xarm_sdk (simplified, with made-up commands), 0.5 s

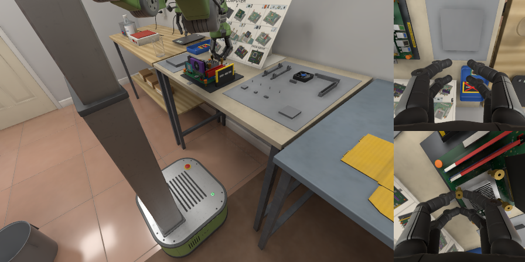R 458 115 871, 0 0 -100, -87 50 0, 9, tips 18 -13 146, 18 13 146, -18 6 143, -18 -5 143. L 460 398 952, 0 0 -100, 4 100 0, 28, tips 18 22 146, 18 -22 147, -18 -23 147, -18 22 146. Base. Camera -132 -549 1193, 37 65 -66, 80 -59 -13
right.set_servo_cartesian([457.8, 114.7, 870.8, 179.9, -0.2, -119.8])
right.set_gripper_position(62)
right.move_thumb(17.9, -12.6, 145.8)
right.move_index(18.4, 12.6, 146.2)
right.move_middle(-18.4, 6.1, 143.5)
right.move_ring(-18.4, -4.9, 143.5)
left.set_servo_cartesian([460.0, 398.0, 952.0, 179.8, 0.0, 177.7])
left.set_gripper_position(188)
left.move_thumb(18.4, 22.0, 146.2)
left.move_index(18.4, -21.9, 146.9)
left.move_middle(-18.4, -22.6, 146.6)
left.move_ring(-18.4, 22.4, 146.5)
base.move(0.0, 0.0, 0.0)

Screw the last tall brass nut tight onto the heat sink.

right.set_servo_cartesian([463.4, 110.1, 870.8, 180.0, 0.0, -142.2])
right.set_gripper_position(0)
right.move_thumb(18.3, 0.1, 140.0)
right.move_index(18.4, -6.6, 137.6)
right.move_middle(-18.4, -5.6, 137.6)
right.move_ring(-18.4, 7.7, 137.4)
left.set_servo_cartesian([460.1, 398.3, 951.8, 179.9, 0.0, 177.7])
left.set_gripper_position(187)
left.move_index(18.4, -21.3, 146.8)
left.move_middle(-18.4, -22.7, 146.6)
left.move_ring(-18.4, 22.5, 146.4)
base.move(-0.1, 0.0, 0.0)
